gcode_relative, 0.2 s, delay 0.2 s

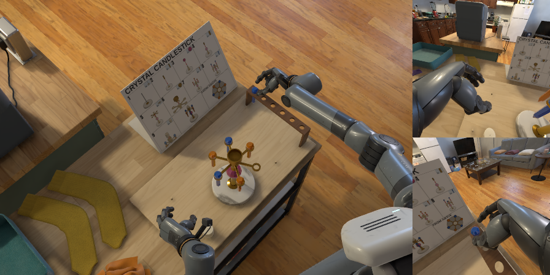R 777 -286 940, 30 63 -72, 81 -56 -15, 21, tips 17 21 124, 26 73 125, 6 44 75, -13 41 67. L 467 188 1012, 47 -46 -76, -69 -72 1, 50, tips 17 -13 124, 27 -79 125, 6 -80 125, -13 -40 67. Camera 68 270 2229, 43 -20 -88, -48 -88 -4

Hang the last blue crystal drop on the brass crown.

T1 G91 G1 X0.9 Y0.3 Z-0.8 A0.0 B0.0 C0.0 S7.8
T1 M100 (thumb) 0.0 3.6 0.0
T1 M100 (index) -0.4 -4.2 0.0
T2 G91 G1 X0.0 Y-0.1 Z0.0 A0.0 B0.0 C0.0 S50.0
